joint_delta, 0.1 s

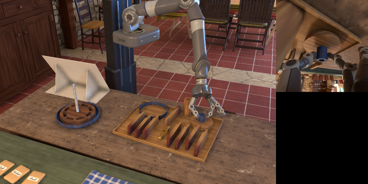R joints -21 68 -28 95 116 -5 -144, 719 -119 65, 39 -41 -82, 73 69 0, 29, tips 0 -27 175, 30 113 166, 0 25 177, -30 114 166. Torso joints 933. Base. Camera 1410 -1296 957, -62 61 -49, 71 71 -2

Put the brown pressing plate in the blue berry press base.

R520451527521506470473485t500522492i500492505m500469487r500492505 B500500500
